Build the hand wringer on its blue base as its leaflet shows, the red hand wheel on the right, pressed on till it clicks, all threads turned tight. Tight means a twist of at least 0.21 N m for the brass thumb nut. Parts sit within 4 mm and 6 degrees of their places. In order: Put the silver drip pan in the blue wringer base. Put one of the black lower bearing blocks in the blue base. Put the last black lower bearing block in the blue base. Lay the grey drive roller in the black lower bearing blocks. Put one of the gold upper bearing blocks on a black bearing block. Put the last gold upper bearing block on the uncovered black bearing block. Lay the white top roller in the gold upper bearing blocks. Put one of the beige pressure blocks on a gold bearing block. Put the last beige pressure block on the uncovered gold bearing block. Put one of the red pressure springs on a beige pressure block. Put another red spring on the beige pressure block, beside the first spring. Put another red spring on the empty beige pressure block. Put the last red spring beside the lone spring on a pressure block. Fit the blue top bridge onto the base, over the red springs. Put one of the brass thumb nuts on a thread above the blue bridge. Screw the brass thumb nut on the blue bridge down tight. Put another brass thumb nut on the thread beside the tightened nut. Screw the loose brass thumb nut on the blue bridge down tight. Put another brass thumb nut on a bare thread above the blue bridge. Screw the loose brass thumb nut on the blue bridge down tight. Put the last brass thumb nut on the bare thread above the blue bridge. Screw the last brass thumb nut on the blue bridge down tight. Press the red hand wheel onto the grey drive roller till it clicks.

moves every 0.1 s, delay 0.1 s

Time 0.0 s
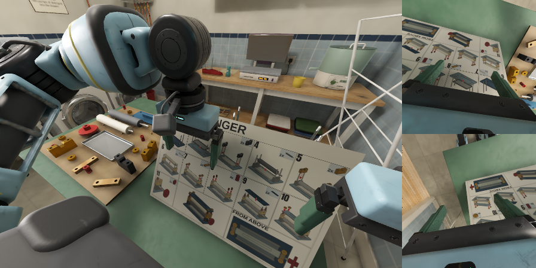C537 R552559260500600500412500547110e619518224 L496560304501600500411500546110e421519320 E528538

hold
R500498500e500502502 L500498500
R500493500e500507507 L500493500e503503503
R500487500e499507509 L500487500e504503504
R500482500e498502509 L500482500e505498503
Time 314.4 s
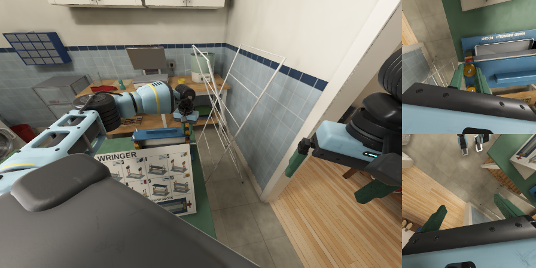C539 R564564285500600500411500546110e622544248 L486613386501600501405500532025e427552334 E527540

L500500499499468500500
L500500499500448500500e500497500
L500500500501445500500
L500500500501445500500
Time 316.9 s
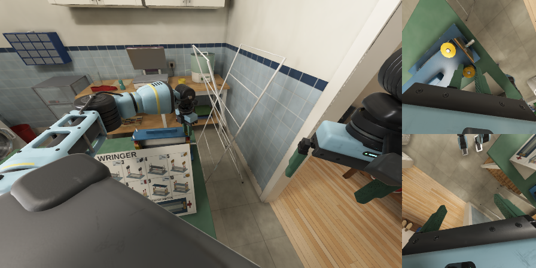C539 R564564285500600500411500546110e622544248 L486613385501600499563499423026e428552335 E527540

L500500500499556500500
L500500500499556500490
L500500500499555499500
L500500500499555499500
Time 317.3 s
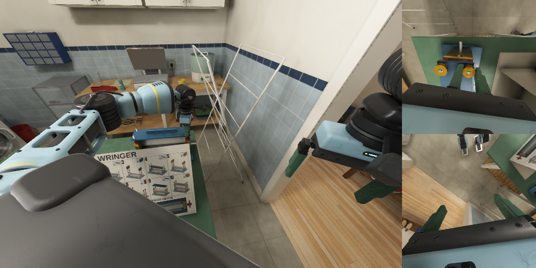C539 R564564285500600500411500546110e622544248 L486613385500600500486500401026e428552335 E527540

L500500501499555500500
L500500501499555500500
L501500501500556500500
L501500501500556500500
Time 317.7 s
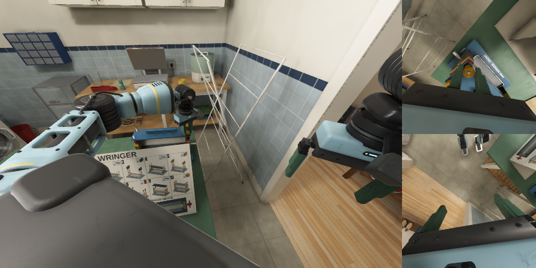C539 R564564285500600500411500546110e622544248 L486613385501600499418500443026e427552335 E527540

L501500502500556500500
L501500502499555500500e501497500
L501500502499555500500
L502500501500548500510
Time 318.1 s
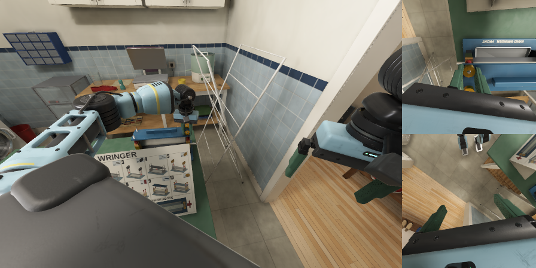C539 R564564285500600500411500546110e622544248 L486613385500600500405500531025e427552335 E527540

L502500501500512499500
L500500500500471500500
L499500500500451500500
L500500500501447500500
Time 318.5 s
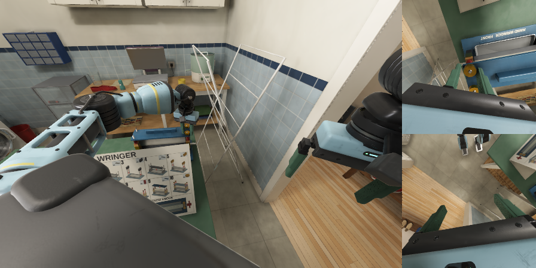C539 R564564285500600500411500546110e622543248 L486613385501600500402501520035e427552334 E527540

L500500500501447500500
L500500500500447501500e501497500
L500500500500447500500
L500500500501447500500
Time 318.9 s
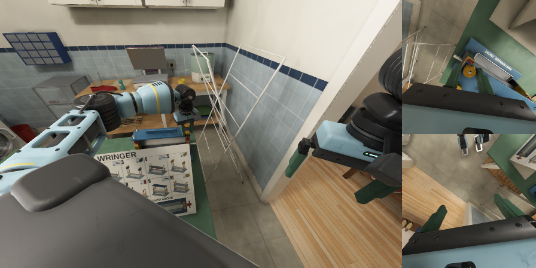C539 R564564285500600500411500546110e622543248 L486613385500600500416500445035e427552335 E527540

L500500500501447500500
L500500500500446500500
L500500500500447500500
L500500500500447500500
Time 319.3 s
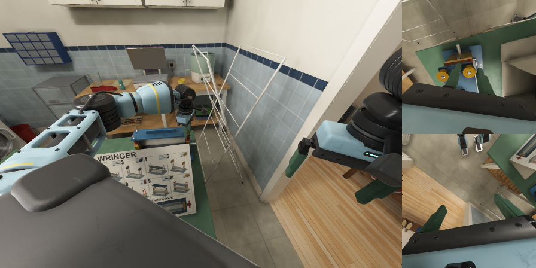C539 R564564285500600500411500546110e622543248 L486613385501600499480500402035e427552335 E527540

L500500500501447501500e500497500
L500500500501447501500
L501500500501447500500
L500500500500451500500
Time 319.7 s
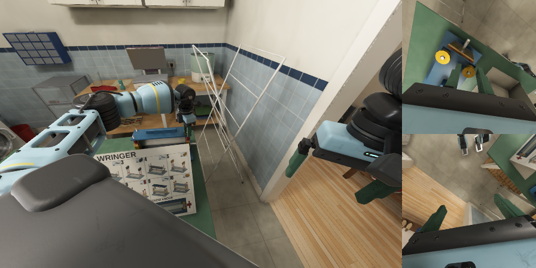C539 R564564285500600500411500546110e622543248 L486613385501600500555499417035e428551335 E527540

L499500500500469500500
hold
hold
L500500500500500500500
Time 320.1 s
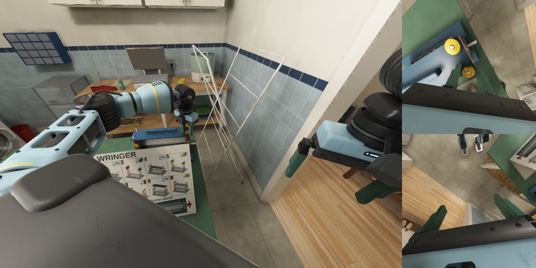C539 R564564285500600500411500546110e622543248 L486613385501600499582499443035e427552334 E527540

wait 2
L500500500500523500483
L500500500500545500500
L500500499499554500500
L501500500499555499500
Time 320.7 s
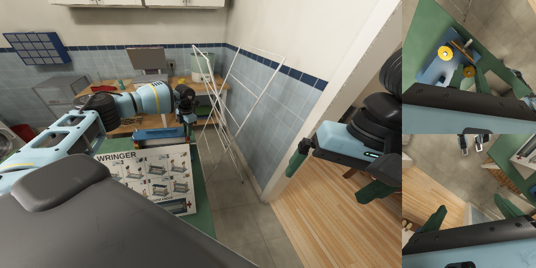C539 R564564285500600500411500546110e622543248 L486613385501600500552499414027e427552334 E527540

L501500500499555499500e500498500
L500500500500553499500
L499500500500540500500
L499500501500527500500
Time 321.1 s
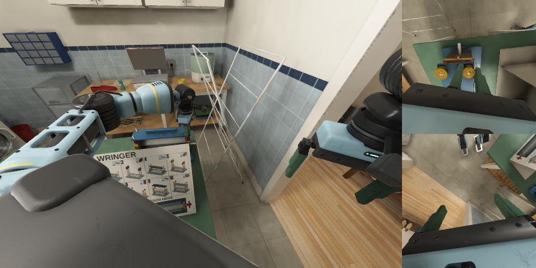C539 R564564285500600500411500546110e622543248 L486613385501600500477500403025e427551335 E527540

L500500500500492500492
hold
hold
hold
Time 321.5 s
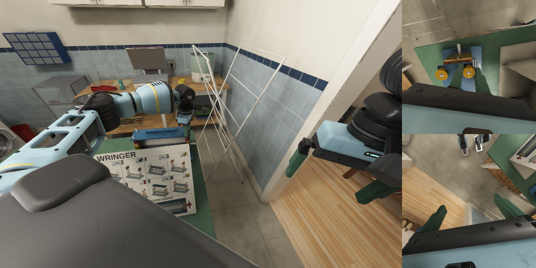C539 R564564285500600500411500546110e622543247 L486613385501600500478500402025e427552334 E527540

hold
L500500500500521500500
L500500500500541500500
L500500501500533500500
L500500501
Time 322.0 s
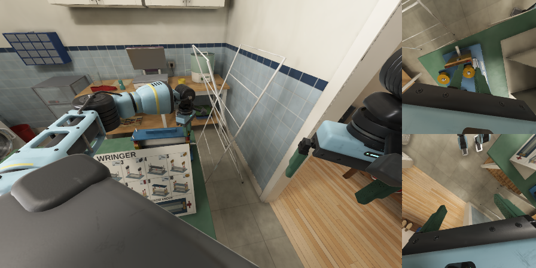C539 R564564285500600500411500546110e622543248 L486613385501600500452500412026e427552334 E527540

hold
hold
L500500501500501500514
hold
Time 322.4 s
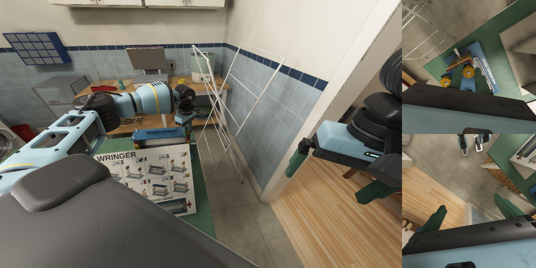C539 R564564285500600500411500546110e622543248 L486613385501600500443500418026e427552334 E527540

hold
hold
L500500499
hold
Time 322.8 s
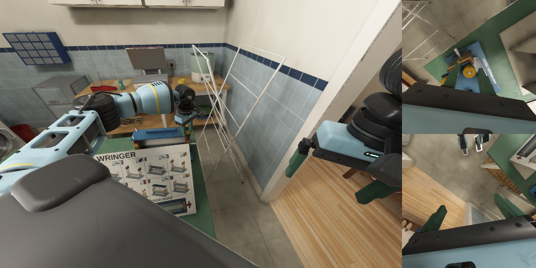C539 R564564285500600500411500546110e622543248 L486613385501600500442500418040e427552334 E527540

hold
hold
L500493500
L500486500
L501479501
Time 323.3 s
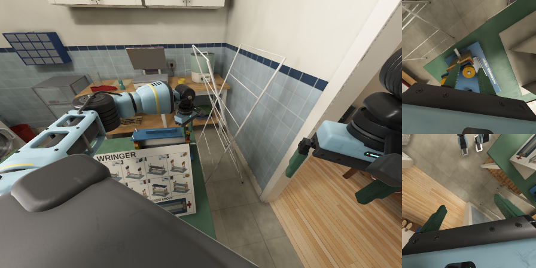C539 R564564285500600500411500546110e622543247 L486612384501600500442500418040e427551334 E527540

L500478500
L500481500
L500487500
L500494500
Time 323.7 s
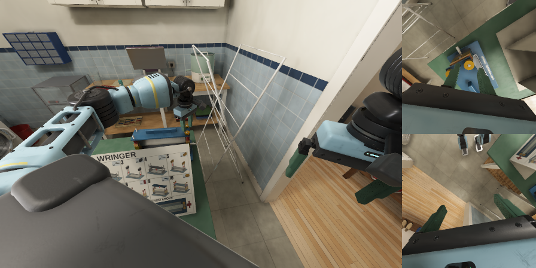C539 R564564285500600500411500546110e622543248 L486603385501600500442500418040e426548334 E527540

hold
hold
hold
B497502498
B493507495
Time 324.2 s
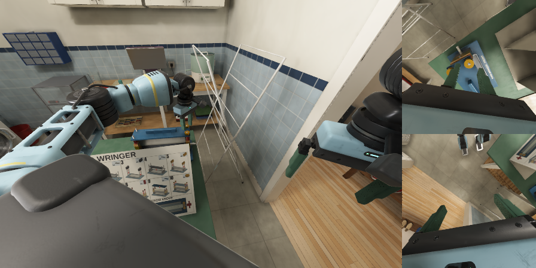C539 R564564285500600500411500546110e622543248 L486602385501600500442500418040e427547334 E527540

B487512491
B482516487
B478520484
B474525481
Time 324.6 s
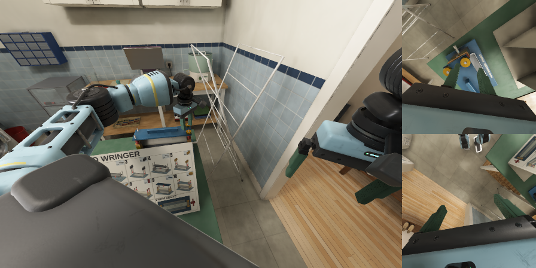C539 R564564285500600500411500546110e623543249 L486602385501600500442500418040e427547334 E527540

B470529478
B466532475
B463534473
B461536471
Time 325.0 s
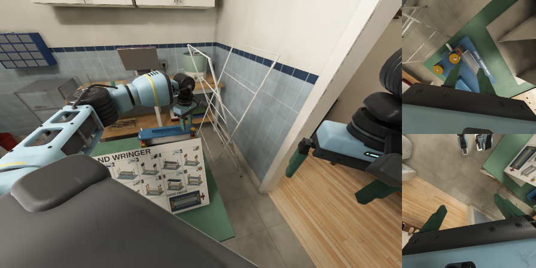C539 R564564285500600500411500546110e624543250 L486602385501600500442500418040e428547334 E527540

B460538470
B459539470
B459539470
B460538470
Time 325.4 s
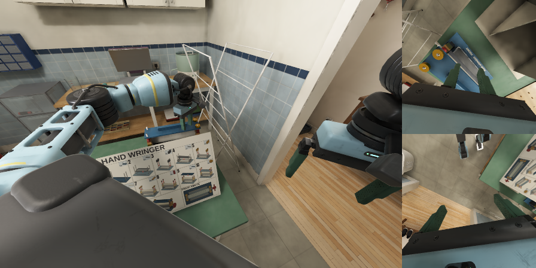C539 R564564285500600500411500546110e625543250 L486602385501600500442500418040e428547335 E527540

B461537471
B462536472
B464534474
B467531476
